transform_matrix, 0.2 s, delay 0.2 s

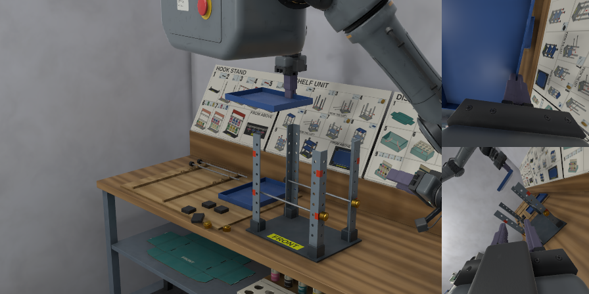R 425 -66 266, -5 100 -1, 77 3 -63, 38. L 493 476 378, 0 0 -100, 99 12 0, 3. Base. Camera -609 -1032 754, 47 84 -28, 87 -49 -1
right matrix: 0.633 0.773 -0.048 0.425 0.036 0.033 0.999 -0.066 0.774 -0.634 -0.007 0.266; gripper: 0.038
left matrix: -0.120 0.993 0.003 0.493 0.993 0.120 -0.001 0.476 -0.002 0.003 -1.000 0.378; gripper: 0.003
base: 0.000 0.000 0.000

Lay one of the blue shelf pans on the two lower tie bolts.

right matrix: 0.632 0.774 -0.048 0.425 0.037 0.032 0.999 -0.067 0.774 -0.633 -0.009 0.266
left matrix: -0.121 0.993 -0.004 0.492 0.993 0.121 -0.001 0.475 0.000 -0.004 -1.000 0.378; gripper: 0.000
base: 0.000 -0.107 0.028
